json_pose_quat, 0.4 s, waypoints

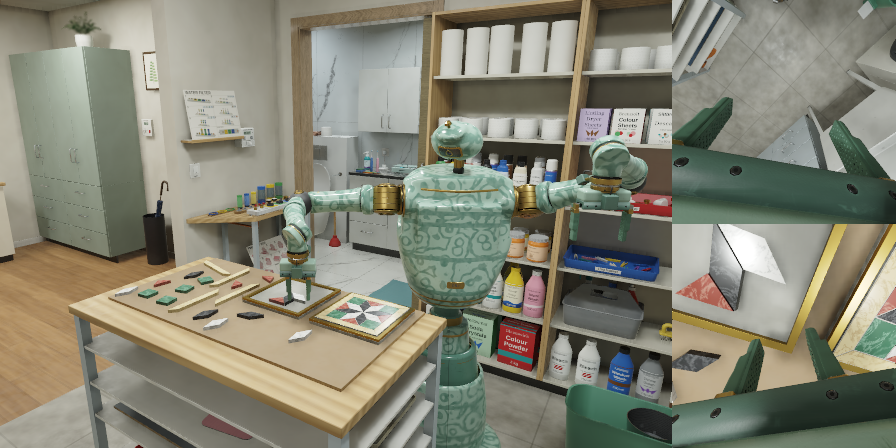R 315 -521 953, -1 0 -100, -4 100 0, 48. L 481 285 1218, 0 1 -100, 0 100 1, 110. Base. Camera 1677 -300 1555, -96 -7 -26, -7 100 0
{"right": {"position": [0.315, -0.521, 0.953], "rotation": [0.005, 0.021, -1.000, 0.000], "gripper": 0.048}, "left": {"position": [0.481, 0.285, 1.218], "rotation": [0.001, 0.000, 1.000, 0.003], "gripper": 0.110}, "base": [0.000, 0.000, 0.000]}

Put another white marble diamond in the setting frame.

{"right": {"position": [0.470, -0.493, 0.942], "rotation": [0.001, -0.175, -0.985, 0.001]}, "left": {"rotation": [0.000, 0.000, 1.000, 0.002]}}
